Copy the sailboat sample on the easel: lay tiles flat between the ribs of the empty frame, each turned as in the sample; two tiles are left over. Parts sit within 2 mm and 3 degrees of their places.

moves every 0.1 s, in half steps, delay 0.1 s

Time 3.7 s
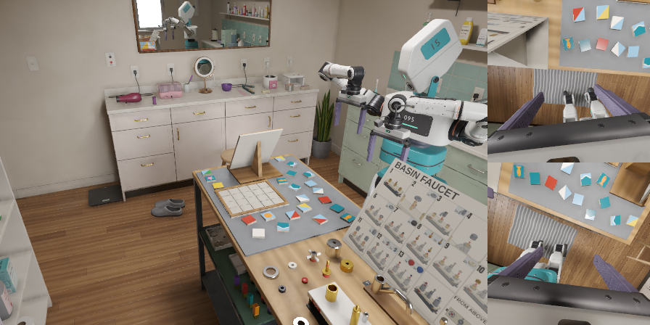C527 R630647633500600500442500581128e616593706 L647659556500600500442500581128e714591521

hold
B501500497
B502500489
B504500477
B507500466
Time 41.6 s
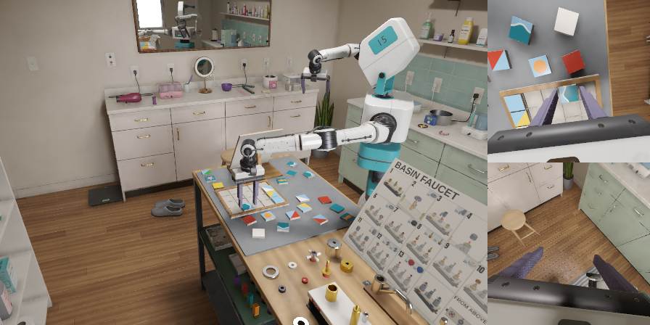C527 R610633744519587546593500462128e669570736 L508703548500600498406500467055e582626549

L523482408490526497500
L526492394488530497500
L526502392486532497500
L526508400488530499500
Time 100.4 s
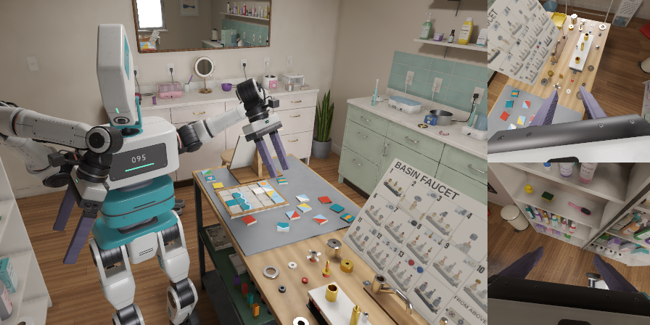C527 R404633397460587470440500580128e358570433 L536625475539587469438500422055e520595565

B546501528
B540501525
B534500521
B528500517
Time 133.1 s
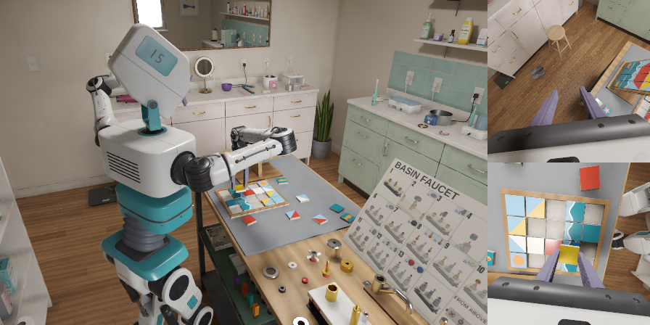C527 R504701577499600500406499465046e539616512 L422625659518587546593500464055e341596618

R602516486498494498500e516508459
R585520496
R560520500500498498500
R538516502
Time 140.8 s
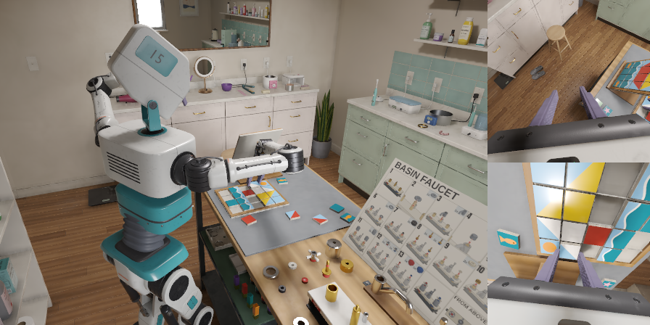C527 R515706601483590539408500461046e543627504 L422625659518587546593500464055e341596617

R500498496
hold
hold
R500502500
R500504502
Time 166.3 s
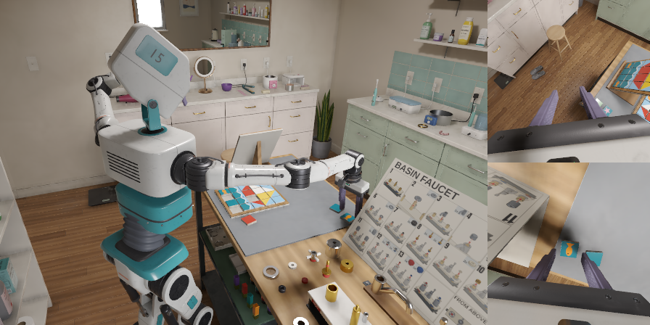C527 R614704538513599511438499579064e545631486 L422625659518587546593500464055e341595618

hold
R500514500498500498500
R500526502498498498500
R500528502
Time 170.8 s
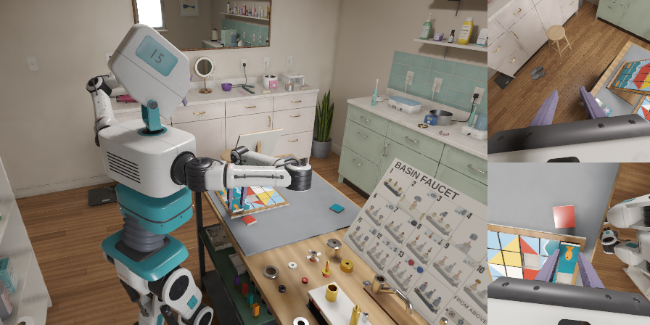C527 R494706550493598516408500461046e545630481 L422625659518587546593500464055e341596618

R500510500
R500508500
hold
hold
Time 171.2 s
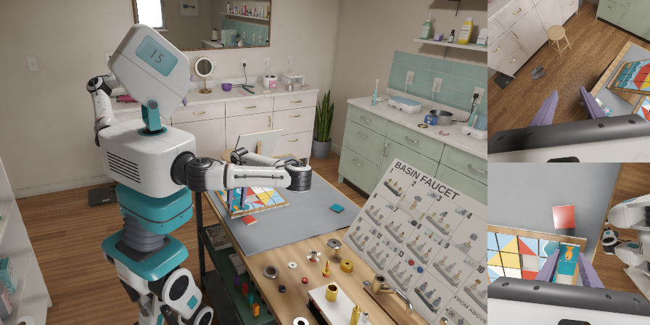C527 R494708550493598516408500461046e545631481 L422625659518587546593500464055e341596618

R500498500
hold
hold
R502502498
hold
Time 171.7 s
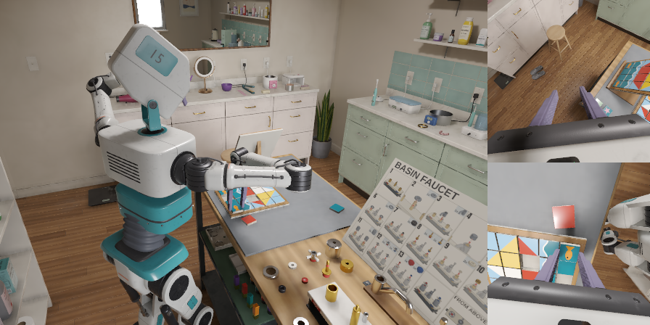C527 R494708550493598516408500461046e545631481 L422625659518587546593500464055e341596618

hold
hold
R500502500500500500510
R500502500500500500509
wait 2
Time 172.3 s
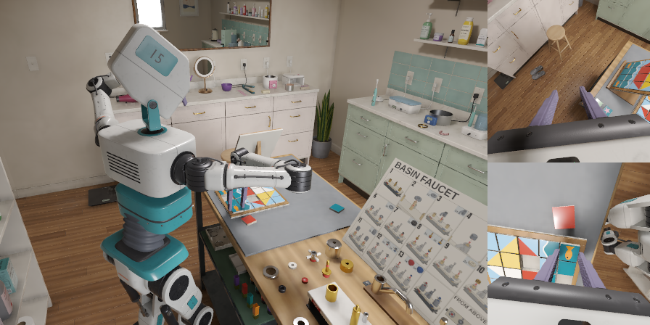C527 R494708550493598516408500461056e545631481 L422625659518587546593500464055e341596618

R502498500
R504488496498498500500
R509476487496496500509
R525472468492490497500
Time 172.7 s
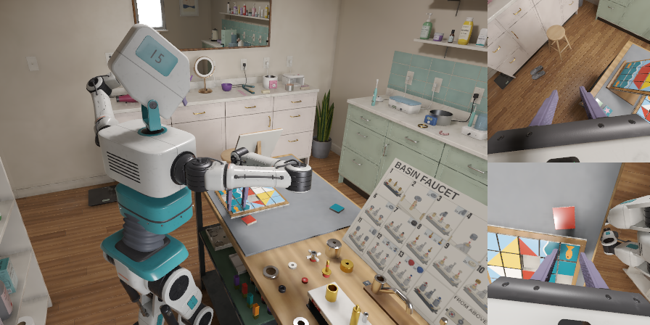C527 R495706549493599515408500460055e545630479 L422625659518587546593500464055e341596618

R539476449488482495500
R546490438485478493500
R548504438483478490500e494494457
R536512455487484491500e497496472
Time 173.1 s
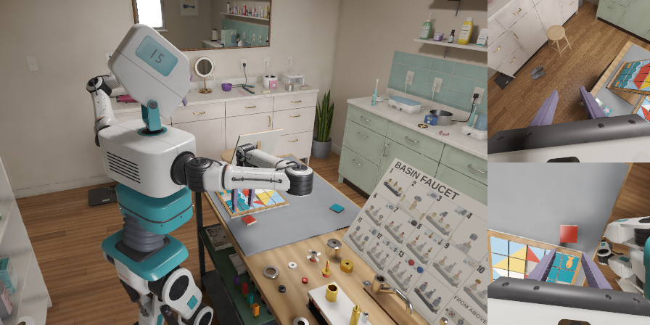C527 R504702538496600505415500448064e544628468 L422625659518587546593500464055e341595618

R523516472493490493500e498502484
R511512485
R502504496498498500500
R500500502
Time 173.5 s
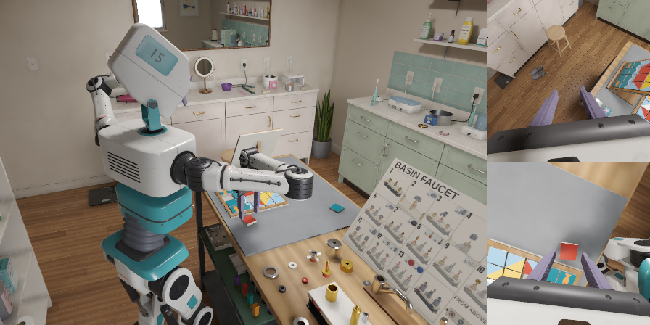C527 R508705532500600500418500442064e543628466 L422625659518587546593500464055e341595618

hold
hold
hold
R500514500
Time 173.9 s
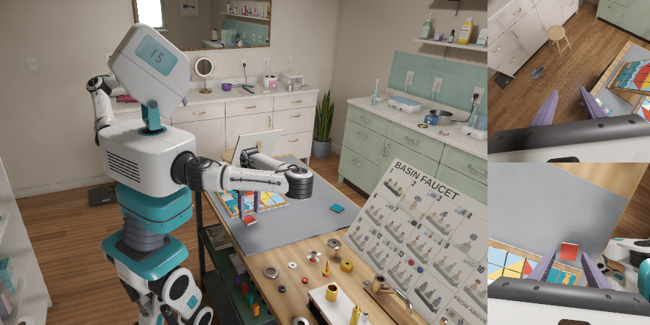C527 R508705532500600500419500442064e543628466 L422625659518587546593500464055e341595618

R500526502500500498500
R500528502
R500522500
hold
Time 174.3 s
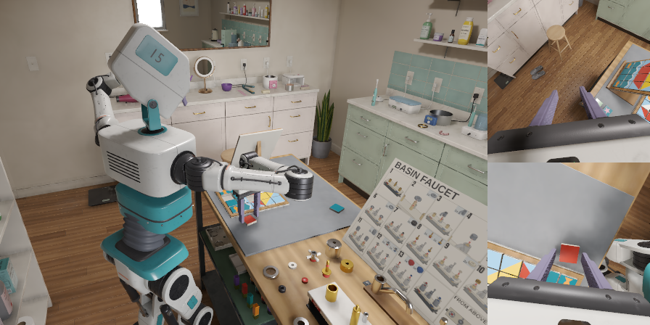C527 R508710533501600500419500442064e544630468 L422625659518587546593500464055e341595618

hold
R500500500
R500500500500500500475
hold
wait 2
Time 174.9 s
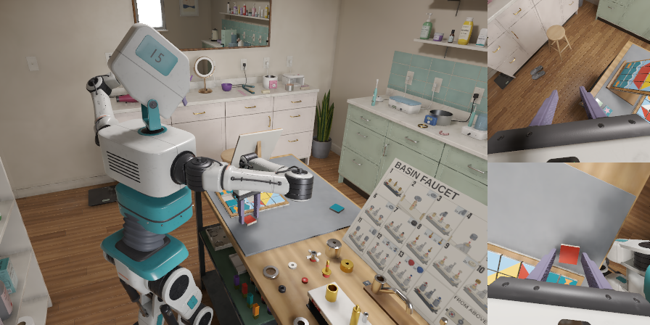C527 R508710533501600500419500442050e544630468 L422625659518587546593500464055e341595618

hold
hold
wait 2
R501482506500502500490
R503464514
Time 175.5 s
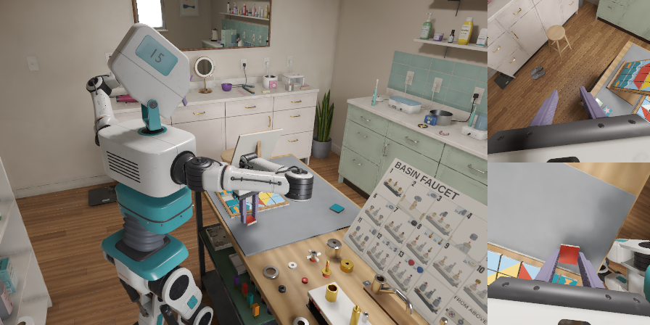C527 R508709533501600500418500442047e544630468 L422625659518587546593500464055e341595618

R503460530500506500500
R507466551500508500500
R511476571500512500500e508484567
R512486586500514500500e504484581
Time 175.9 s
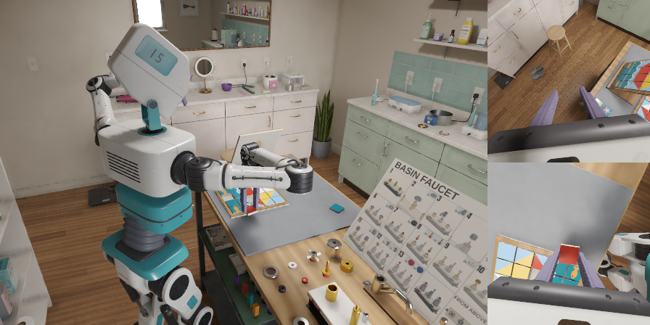C527 R510701544500600500415500448046e545627478 L422625659518587547593500464055e341595618

R511498591500514500500e500490584
R513506592502516500500
R512514582502514500500
R510520567502510498500
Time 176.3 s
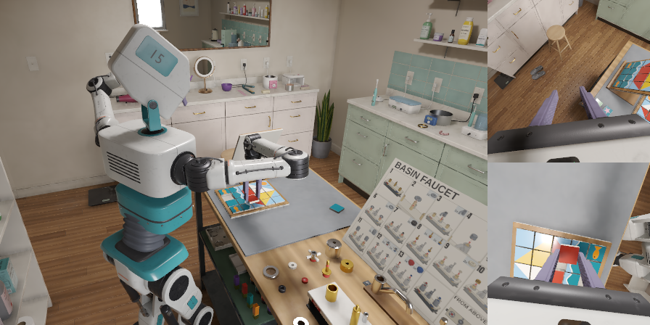C527 R512702563500600499409499458046e544626496 L422625659518587546593500464055e341596618

R506520547502506498500
R505516527502504500500
R503508512
hold
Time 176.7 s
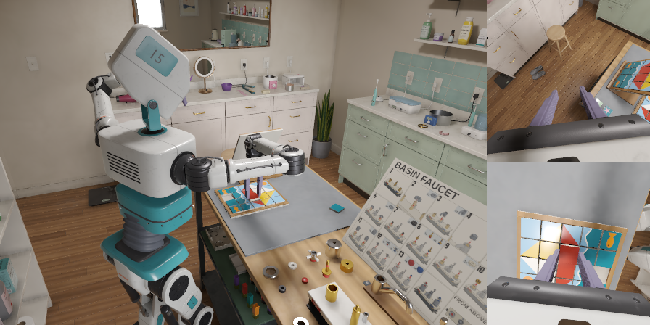C527 R514706571500600500408500461046e543628502 L422625659518587547593500464055e341596618

R500500500
hold
hold
R498504500
R498510500
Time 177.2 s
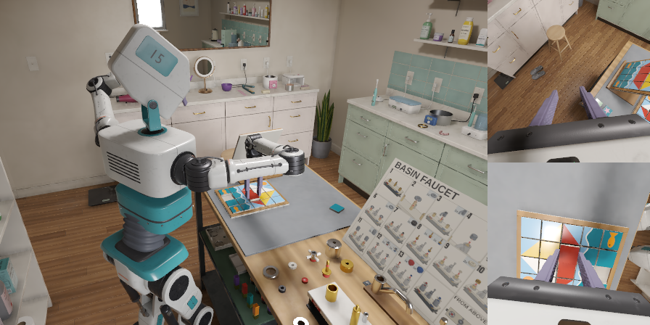C527 R513706571500600500408500461046e543628502 L422625659518587546593500464055e341596618

R500510500
R500508500
R500506500
hold
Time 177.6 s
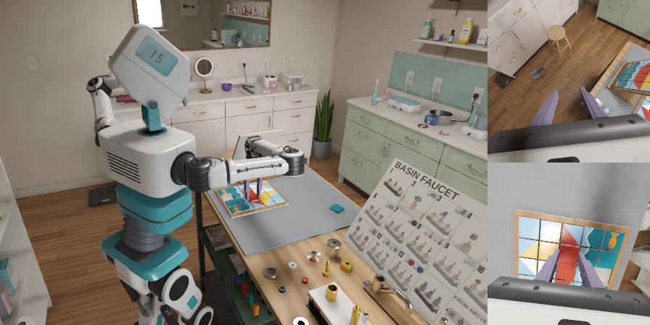C527 R513708571500600500408500461046e543629503 L422625659518587546593500464055e341596618

hold
R500500500500502500510
R500500500500502500509
hold
hold
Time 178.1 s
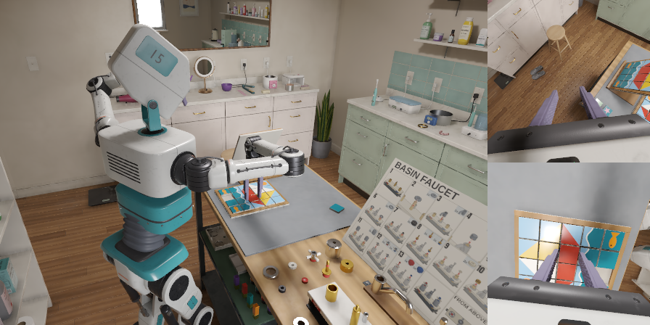C527 R513708571500600500408500462056e543629502 L422625659518587546593500464055e341596618

R502498500
R508486499500502500500
R520472496502506500509
R543470492502516500500
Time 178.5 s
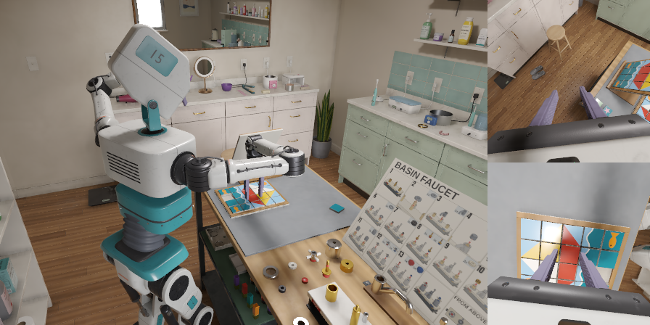C527 R516705570500600501407500464055e543628501 L422625659518587546593500464055e341596618

R567474488502526500500
R592482485504536500500
R612490483506542501500
R624496480508546501500e505500450
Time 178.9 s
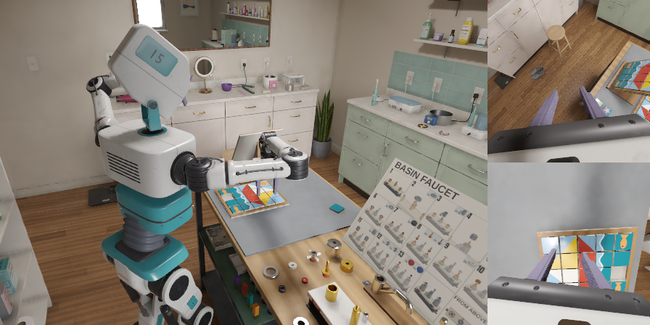C527 R535701567500600504401500489064e545627490 L422625659518587546593500464055e341596618

R629498478508548501500e502498458
R631500478506550499500e501502472
R630500480506550497500e500504482
R632498481507550495500
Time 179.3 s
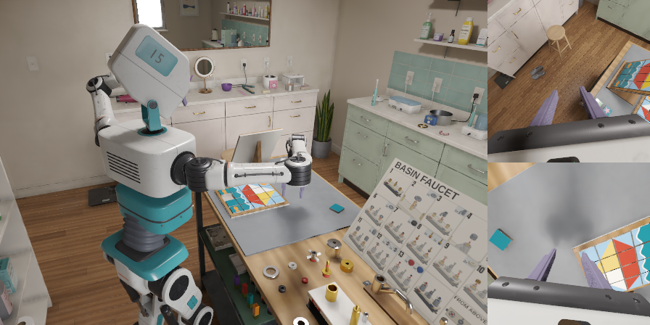C527 R564700563502600509404499527064e545627484 L422625659518587546593500464055e341595618

R632500481507550495500
R628504482507548495500
R620508481507544495500
R604512484505538494500
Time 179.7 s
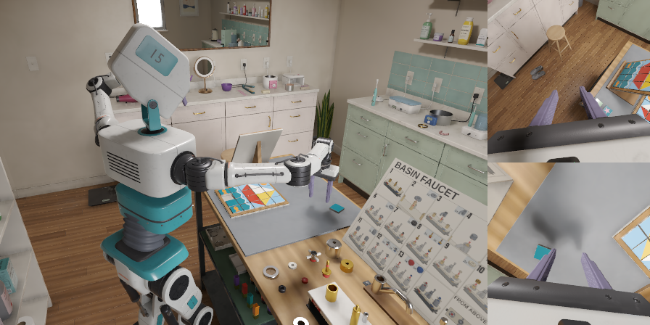C527 R592701558508599512420499560064e545629488 L422625659518587547593500464055e341595618

R584514488503530494500
R557514495503520494500
R534512497500512496500
R516506500500506496500
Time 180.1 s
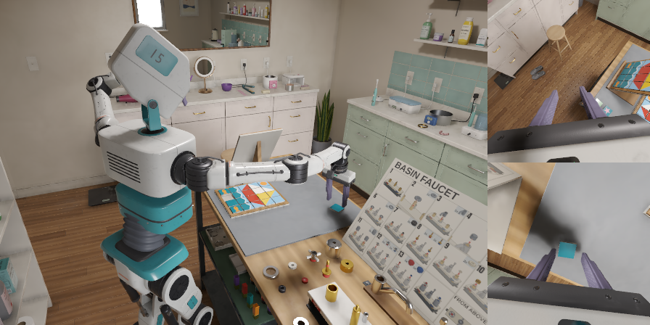C527 R606704556512599512432499573064e544632496 L422625659518587547593500464055e341595618

hold
hold
R500500502500500500500
hold
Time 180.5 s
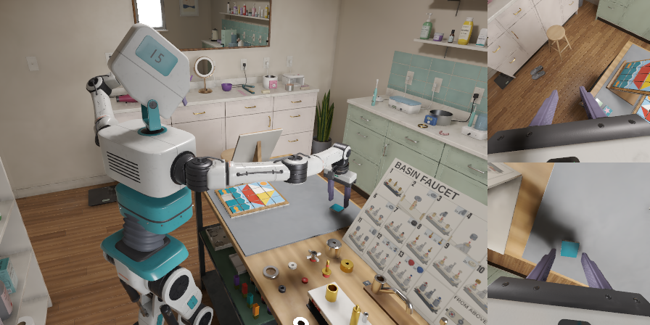C527 R607704556513598512432500574064e544632495 L422625659518587546593500464055e341595618

R500504502
R500516502500498500500
R500526502
R500526502
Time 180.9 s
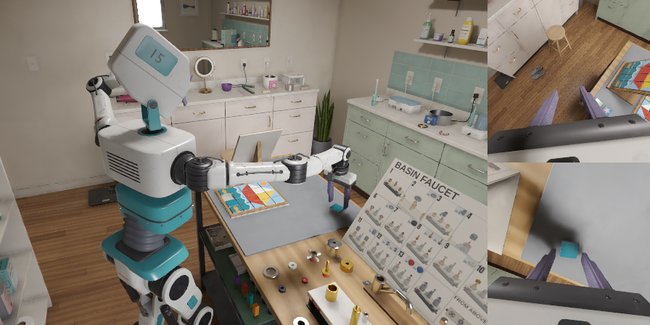C527 R607708556513598512432500573064e544633496 L422625659518587546593500464055e341595618

R500520500
hold
hold
R500500500500500500475
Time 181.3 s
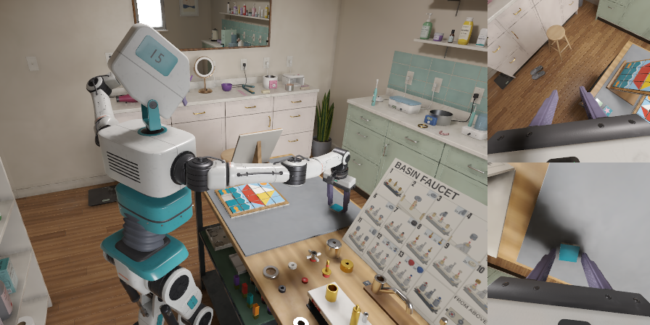C527 R607710556513598512432500573064e544634497 L422625659518587546593500464055e341595618

hold
hold
hold
hold
hold
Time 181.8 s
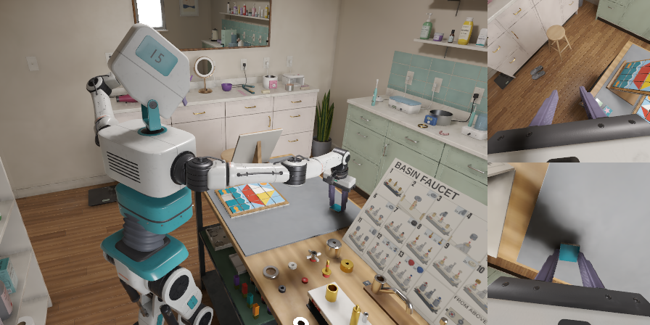C527 R607710556513598512432500573046e544634497 L422625659518587546593500464055e341595618

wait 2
R494482501500500500490
R484464502
R461460504500504500500
R435466510500506500500
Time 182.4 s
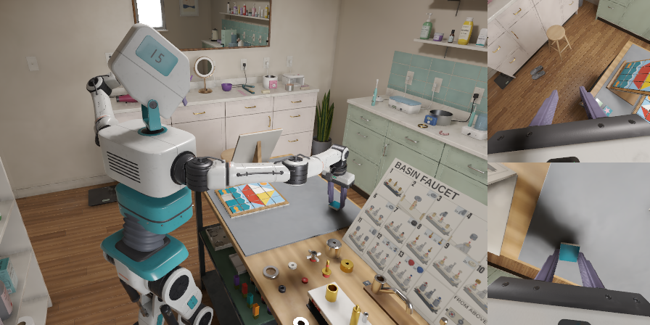C527 R602704557513598512433500574046e545631492 L422625659518587546593500464055e341595618

R408476513500508500500e503476450
R390486516500510502500
R378494516500510502500
R372498518498510504500
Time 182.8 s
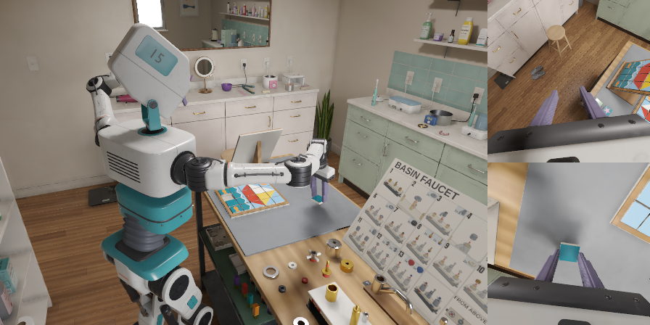C527 R579701560515598511438501578046e545627482 L422625659518587546593500464055e341595618

R370500520500510504500
R368500519500510502500
R368500519500512502500e500492522
R370500520500512502500e498486538
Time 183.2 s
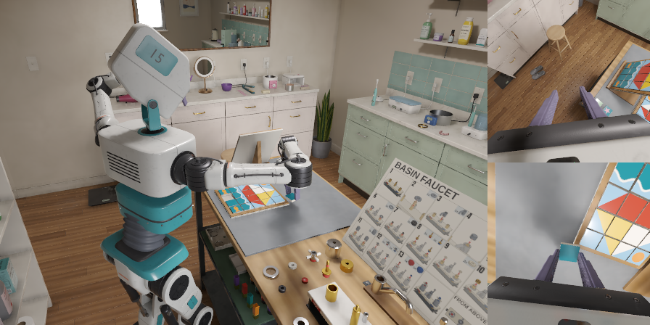C527 R550700564516598510445500583046e545626483 L422625659518587546593500464055e341595618

R370502520500510502500e497490552
R370500520498510502500
R370500520500510502500
R370502520500512502500
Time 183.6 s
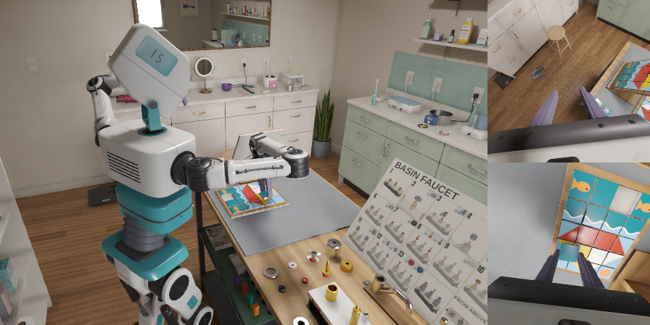C527 R521700568516598508452500588046e544625496 L422625659518587546593500464055e341595618

R374504518500512502500
R382510517500510502500
R398516514500508502500
R416518512500506502500e467504571
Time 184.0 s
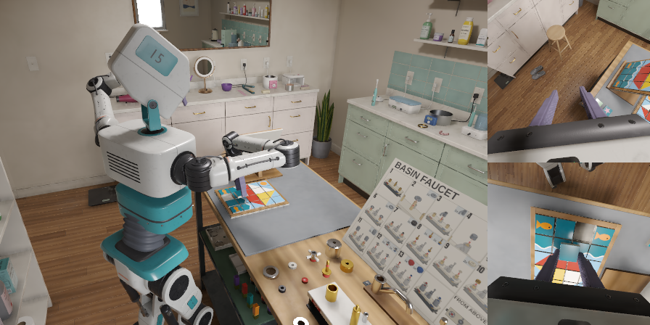C527 R495703572517598507459501591046e538626516 L422625659518587546593500464055e341595618

R441518508500506502500
R463516505
R484508502
R496502502
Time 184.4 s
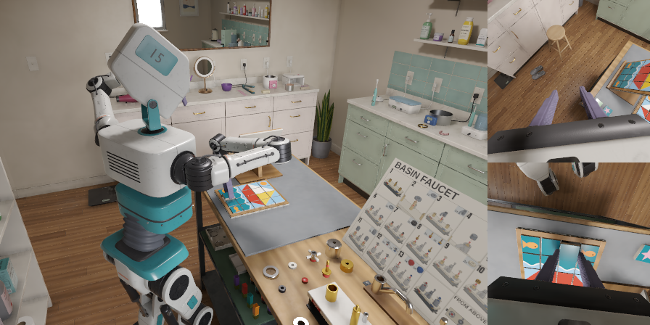C527 R486706573516599506461501592046e534627524 L422625659518587546593500464055e341595618

hold
hold
R502504500
R500508498
R500508498
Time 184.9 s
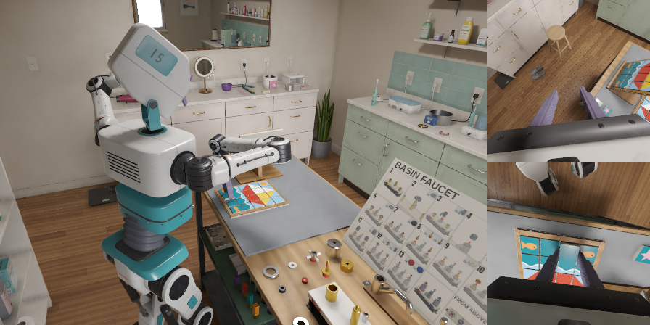C527 R486706573516599506461500592046e534628523 L422625659518587546593500464055e341595618

R500506500
R500504500
hold
hold
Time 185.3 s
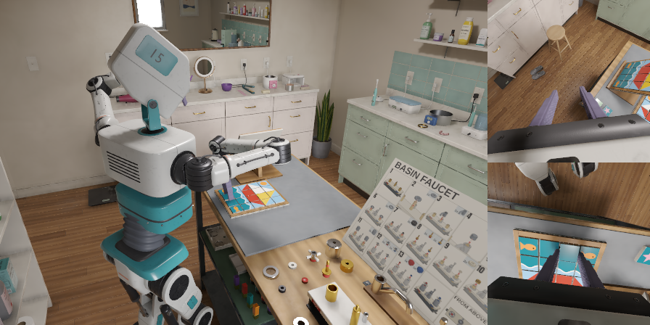C527 R486708573516599506461500592046e534628523 L422625659518587546593500464055e341595618

R500498498
R498496498
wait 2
R500502500
R500504500
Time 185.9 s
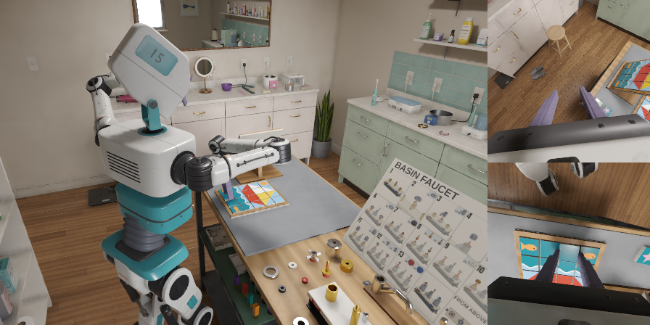C527 R486707573516599506461500592046e534628523 L422625659518587546593500464055e341595618

R500504500
hold
hold
R500502500502500500510
R500502500502500500509
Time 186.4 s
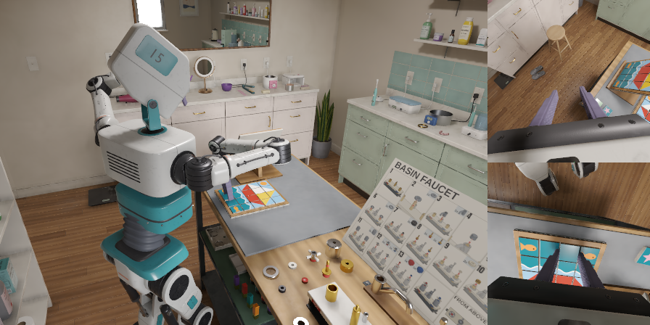C527 R486708573516598507461500592046e534628523 L422625659518587546593500464055e341595618

R500502500500500500500
hold
R498494500500498500500
R492478503500496500500
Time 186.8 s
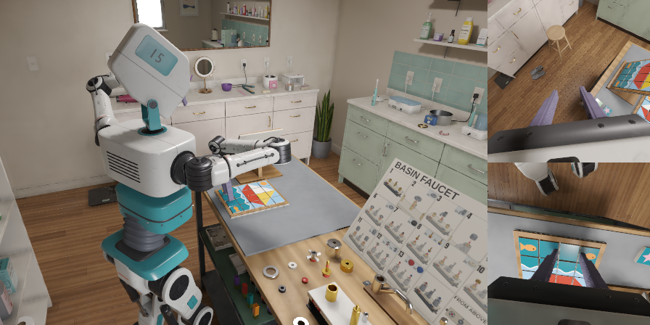C527 R486707573516599507461500592055e534628523 L422625659518587546593500464055e341595618

R475464510498488502500
R454456516497478506500
R433454524495468508500
R413454530493458507500
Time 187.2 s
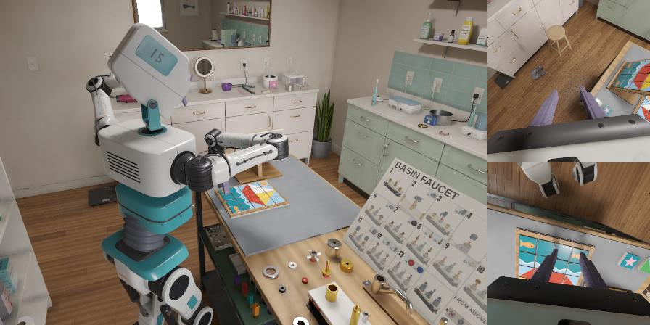C527 R474697577510599507443500582055e530624529 L422625659518587547593500464055e341595618

R400456533493454509500
R398462534493452509500
R407466531491454509500
R419472526493460507500
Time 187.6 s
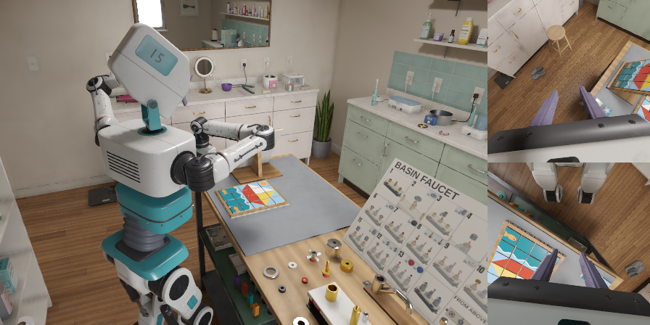C527 R454689583503600503420501560055e517621543 L422625659518587547593500464055e341595618

R440478520495470506500
R460486514496482504500
R479492508498490502500
hold
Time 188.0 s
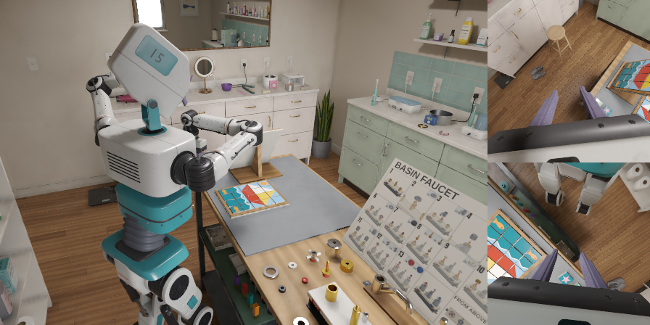C527 R445686586501600499411501546055e509621549 L422625659518587546593500464055e341595618

hold
hold
hold
hold
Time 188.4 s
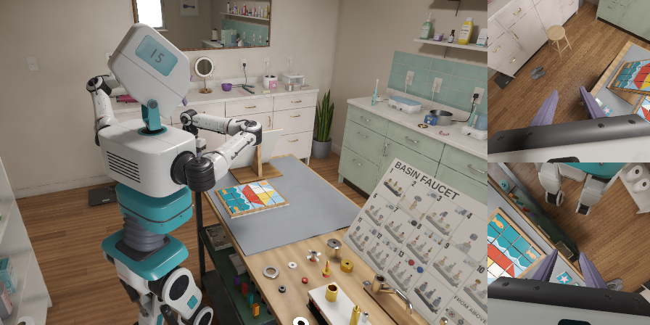C527 R444686586500600500411500545055e509621548 L422625659518587546593500464055e341595618

hold
hold
hold
hold
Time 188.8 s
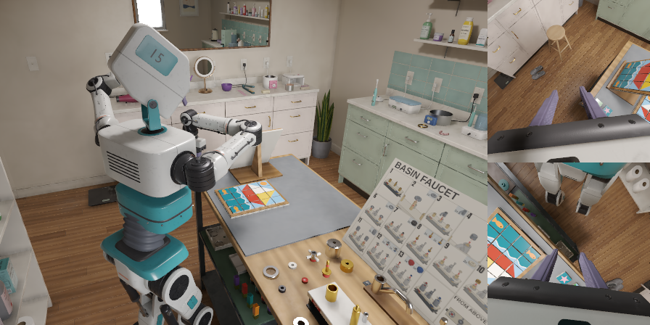C527 R444686586500600500411500546055e509621548 L422625659518587546593500464055e341595618

hold
hold
hold
hold
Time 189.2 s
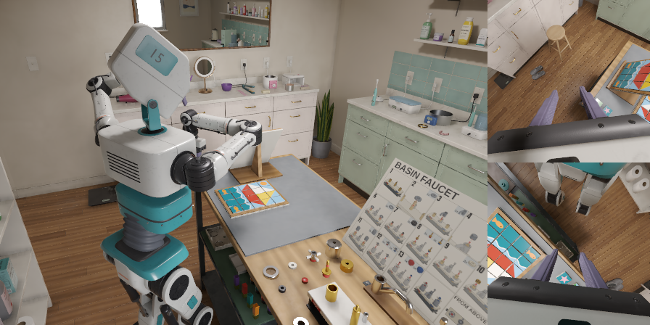C527 R444686586500600500411500546055e509621548 L422625659518587546593500464055e341595618

done
